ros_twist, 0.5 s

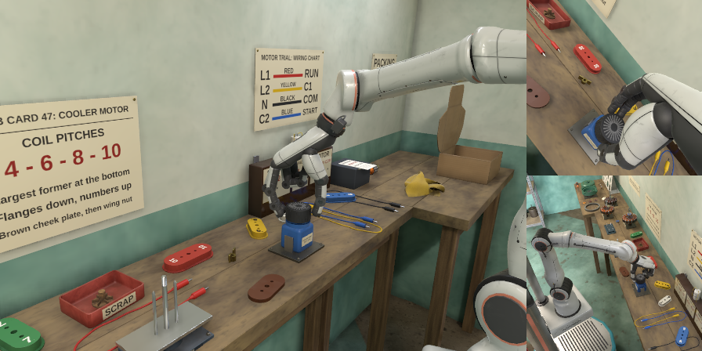R 478 -231 105, -12 -1 -99, 99 -1 -12, 64, tips 22 24 177, 34 109 178, 9 109 178, -14 57 94, -30 56 84. Camera 267 637 448, 31 -91 -29, -94 -33 2

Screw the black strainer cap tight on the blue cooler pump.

twist: {linear: {x: -0.001, y: 0.001, z: 0.000}, angular: {x: -0.02, y: 0.00, z: 1.43}}
gripper: {position: 0.064}
thumb: {thumb_x: 0.000, thumb_y: 0.000, thumb_z: 0.000}
index: {index_x: 0.000, index_y: 0.000, index_z: 0.000}
middle: {middle_x: 0.000, middle_y: 0.000, middle_z: 0.000}
ring: {ring_x: 0.000, ring_y: 0.000, ring_z: 0.000}
little: {little_x: 0.000, little_y: 0.000, little_z: 0.000}
